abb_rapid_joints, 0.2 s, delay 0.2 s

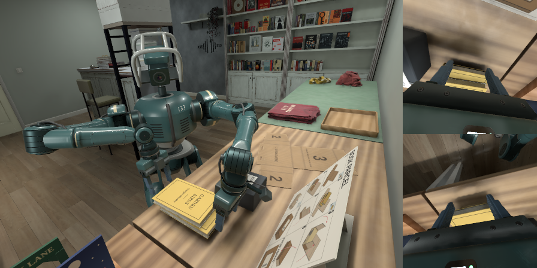R joints 110 41 -101 132 -86 76 57, 339 -102 74, 14 9 -99, -55 84 0, 75. L joints 100 6 -104 45 -64 91 -109, 576 56 75, -15 -10 -98, 56 -83 0, 75. Torso joints 263. Base. Camera 970 -123 546, -87 27 -42, 33 94 -8
T_ROB_R: MoveAbsJ [109.7,41.2,-101.2,132.2,-85.7,76.3,57.1], vmax, fine, tool0;
T_ROB_R: g_MoveTo 75.0;
T_ROB_L: MoveAbsJ [99.6,6.3,-104.1,45.2,-64.4,90.9,-109.0], vmax, fine, tool0;
T_ROB_L: g_MoveTo 75.0;
Set_torso [263.4];
Set_base [0.0,0.0,0.0];

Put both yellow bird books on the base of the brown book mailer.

T_ROB_R: MoveAbsJ [105.8,38.6,-105.7,129.5,-92.3,72.4,57.8], vmax, fine, tool0;
T_ROB_L: MoveAbsJ [96.6,7.3,-105.1,49.1,-65.8,86.5,-107.3], vmax, fine, tool0;
